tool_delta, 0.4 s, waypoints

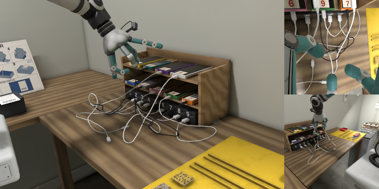R -44 246 948, 52 85 -10, -31 8 -95, 43, tips 0 -30 133, 110 -36 131, 18 24 133, -17 24 132, -110 -36 132. Base. Camera 459, -2 34 94, 100 7 0

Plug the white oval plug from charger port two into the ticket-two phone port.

R480539493478497545501t500500500i503499497m500500500r500500500l497499497
